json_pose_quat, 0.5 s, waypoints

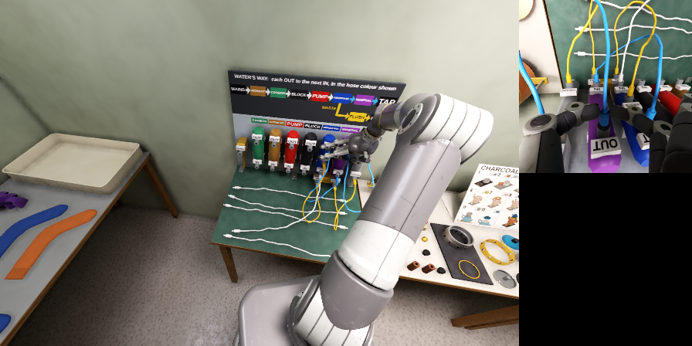R 636 -346 1043, 24 10 -96, 30 94 18, 14, tips 0 -21 157, 30 125 157, 0 17 159, -30 124 158. Base. Head -8 48. Camera 18 145 1712, 66 -9 -74, -14 -99 0
{"arm": {"position": [0.636, -0.346, 1.043], "rotation": [0.112, 0.163, 0.978, 0.071], "gripper": 0.014, "thumb": [0.000, -0.021, 0.157], "index": [0.030, 0.125, 0.157], "middle": [0.000, 0.017, 0.159], "ring": [-0.030, 0.124, 0.158]}, "base": [0.000, 0.000, 0.000], "head": [-0.141, 0.838]}

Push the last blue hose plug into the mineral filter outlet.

{"arm": {"position": [0.634, -0.344, 1.040], "rotation": [0.167, 0.171, 0.969, 0.063], "gripper": 0.020, "thumb": [0.000, -0.024, 0.157], "middle": [0.000, 0.021, 0.160], "ring": [-0.030, 0.125, 0.158]}}
